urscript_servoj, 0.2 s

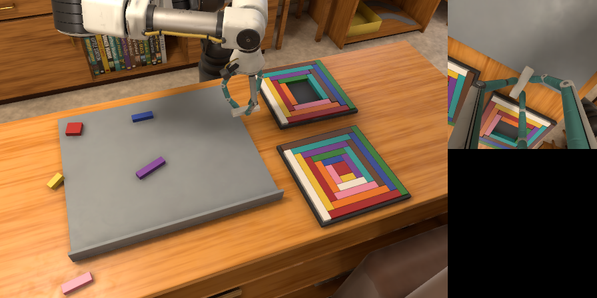R joints 138 44 -105 114 -67 85 68, 484 -94 69, 0 5 -100, -100 2 0, 28, tips 0 -17 200, 19 11 199, -19 11 200. Torso joints 136. Base. Camera 1135 -414 776, -58 24 -78, 33 94 4
servoj([2.4113, 0.7692, -1.8270, 1.9921, -1.1656, 1.4844, 1.1855])
rq_move(214)
set_thumb([0.000, -0.017, 0.200])
set_index([0.019, 0.011, 0.199])
set_middle([-0.019, 0.011, 0.200])
set_torso([0.136])
set_base([0.000, 0.000, 0.0000])

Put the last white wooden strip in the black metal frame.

servoj([2.4060, 0.5964, -1.8006, 1.9686, -1.1329, 1.4128, 1.3295])
rq_move(235)
set_thumb([0.000, -0.007, 0.198])
set_index([0.018, 0.004, 0.198])
set_middle([-0.018, 0.005, 0.200])
set_torso([0.134])
set_base([0.000, 0.000, 0.0001])
